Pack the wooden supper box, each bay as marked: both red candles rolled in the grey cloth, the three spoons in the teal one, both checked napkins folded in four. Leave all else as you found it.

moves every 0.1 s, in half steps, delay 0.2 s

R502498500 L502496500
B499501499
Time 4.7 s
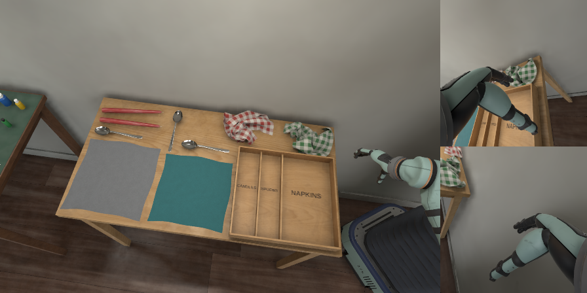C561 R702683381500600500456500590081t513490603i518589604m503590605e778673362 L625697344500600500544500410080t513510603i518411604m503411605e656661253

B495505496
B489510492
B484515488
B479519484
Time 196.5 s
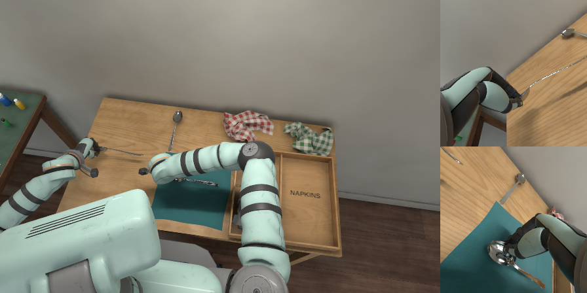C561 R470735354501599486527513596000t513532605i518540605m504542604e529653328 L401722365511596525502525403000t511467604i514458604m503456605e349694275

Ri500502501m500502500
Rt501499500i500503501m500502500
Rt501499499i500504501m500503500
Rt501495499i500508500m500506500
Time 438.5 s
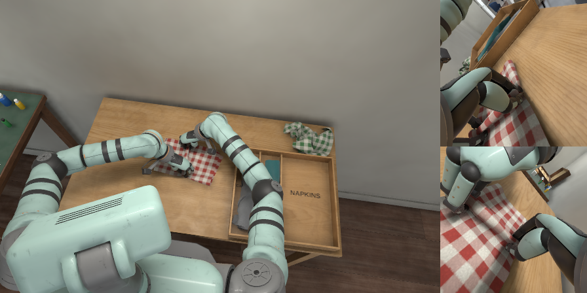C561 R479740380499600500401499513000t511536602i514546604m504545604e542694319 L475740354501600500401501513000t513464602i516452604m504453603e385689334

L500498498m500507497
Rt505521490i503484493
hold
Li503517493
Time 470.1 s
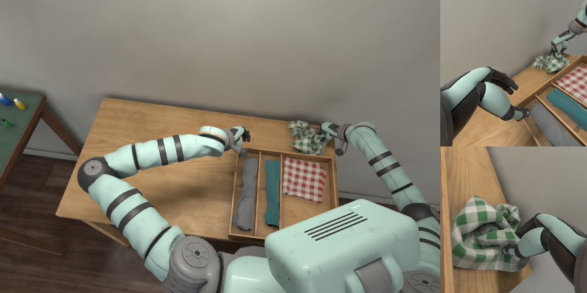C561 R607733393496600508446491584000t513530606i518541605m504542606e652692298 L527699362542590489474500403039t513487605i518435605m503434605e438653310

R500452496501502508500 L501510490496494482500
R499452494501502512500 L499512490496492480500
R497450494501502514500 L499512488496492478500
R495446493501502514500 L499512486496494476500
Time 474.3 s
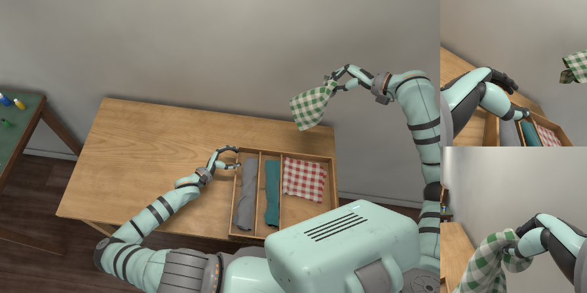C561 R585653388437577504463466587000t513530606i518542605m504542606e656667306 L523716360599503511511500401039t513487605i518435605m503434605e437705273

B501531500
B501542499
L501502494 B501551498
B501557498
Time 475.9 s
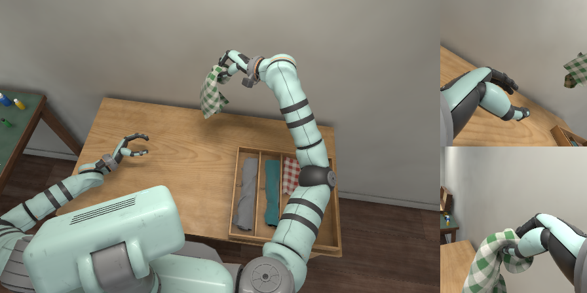C561 R502654399437577504464466587000t513530606i518542605m504542606e568666320 L440717371599503512512500401039t513487605i518435605m503434605e354702289

hold
hold
hold
hold
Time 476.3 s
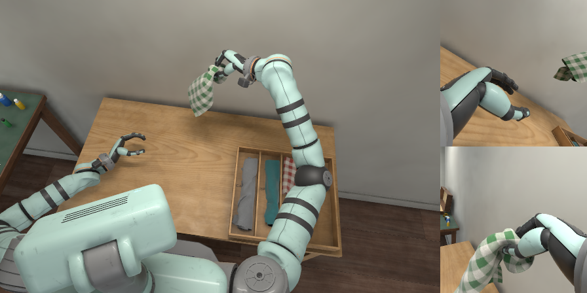C561 R503654398436577504464465587000t513530606i518542605m504542606e567666320 L440717371599504512512500401039t513487605i518435605m503434605e353702288

hold
hold
hold
hold
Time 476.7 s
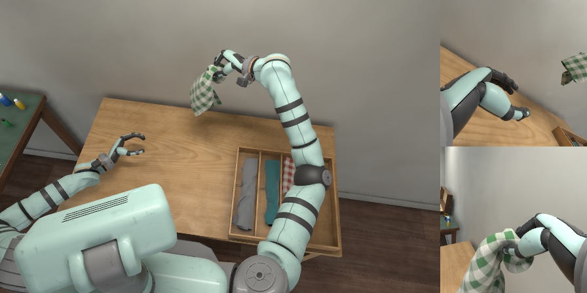C561 R501654399436577504464466587000t513530606i518542605m504542606e567666321 L439717371599503512512500401039t513487605i518435605m503434605e352701289

hold
hold
hold
hold
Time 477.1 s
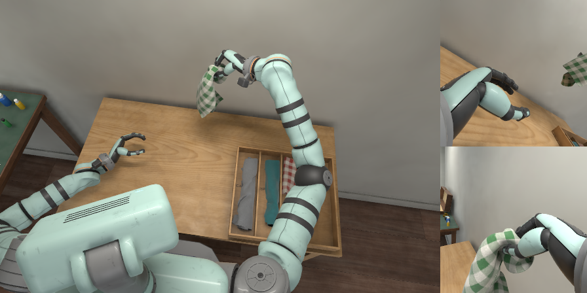C561 R502654399436577504464466587000t513530606i518542605m504542606e567666321 L440717371599503512512500401039t513487605i518435605m503434605e353701289

hold
hold
hold
hold
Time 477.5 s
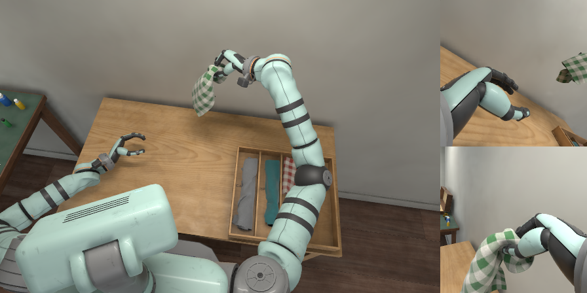C561 R502654399436577504464466587000t513530606i518542605m504542606e567666321 L440717371599503512512500401039t513487605i518435605m503434605e353701289

hold
hold
hold
hold
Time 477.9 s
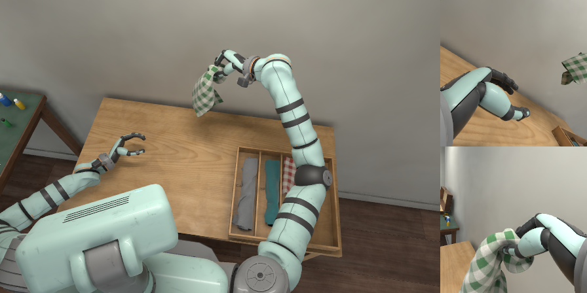C561 R502654399436577504464466587000t513530606i518542605m504542606e567666321 L440717371599503512512500401039t513487605i518435605m503434605e353701289

hold
hold
hold
hold
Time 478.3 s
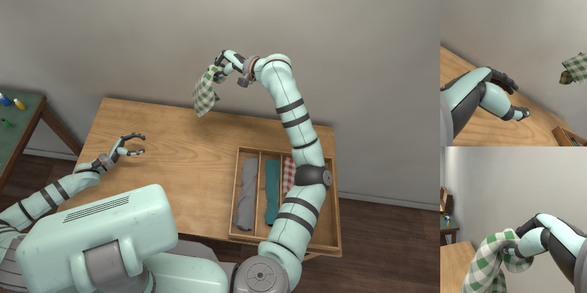C561 R502654399436577504464466587000t513530606i518542605m504542606e567666321 L440717371599503512512500401039t513487605i518435605m503434605e353701289

hold
hold
hold
hold
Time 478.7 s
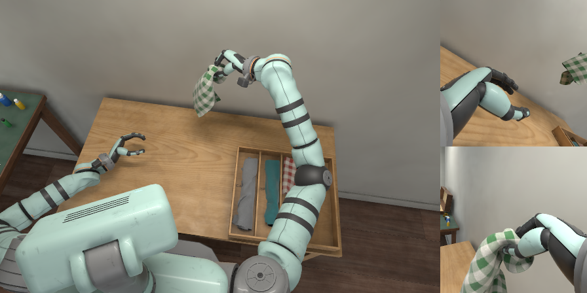C561 R502654399436577504464466587000t513530606i518542605m504542606e567666321 L440717371599503512512500401039t513487605i518435605m503434605e353701289

hold
hold
hold
hold
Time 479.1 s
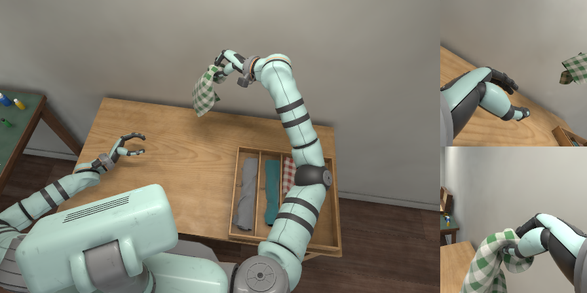C561 R502654399436577504464466587000t513530606i518542605m504542606e567666321 L440717371599503512512500401039t513487605i518435605m503434605e353701289

hold
hold
hold
hold
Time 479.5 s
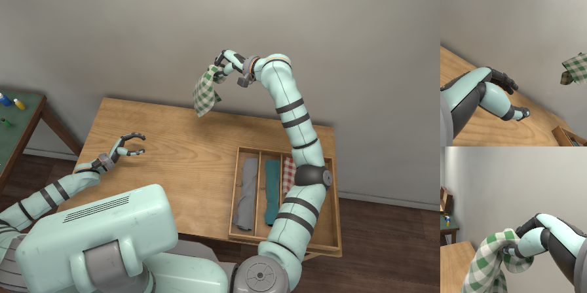C561 R502654399436577504464466587000t513530606i518542605m504542606e567666321 L440717371599503512512500401039t513487605i518435605m503434605e353701289

hold
hold
R497496488500492500500 L504492500502508498500
R492494477500484500500 L508488503505518494500
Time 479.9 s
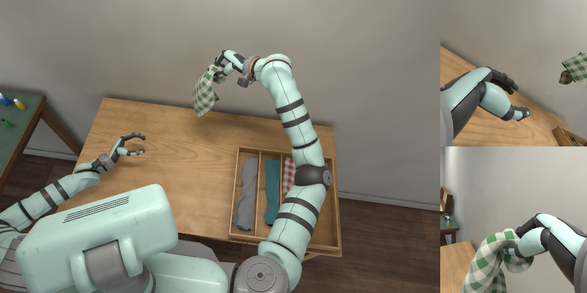C561 R502654399436577504464466587000t513530606i518542605m504542606e567666321 L440717371599503512512500401039t513487605i518435605m503434605e353701289

R489492471500482500500 L507486507507520495500
R487494465500480500500 L507484507507520495500
R488492459500480500500 L507480507507520495500
R486490457500480500500 L510478505505520494500
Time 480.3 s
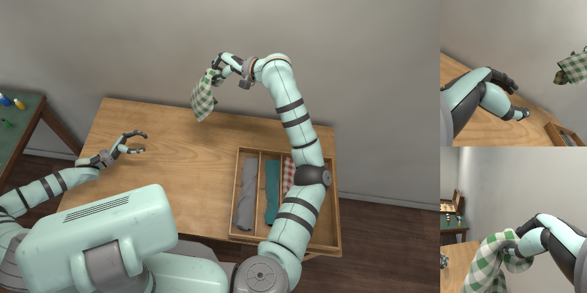C561 R499653393437577496453466581000t513530606i518542605m504542606e567667321 L441714372600499498498504400039t513487605i518435605m503434605e351691300

R484490454500480500500 L512478505505520494500
R482492454500482502500 L514478505506520497500
R484492456500482502500 L514478505506520497500
R484492456500480500500 L514478505505520494500
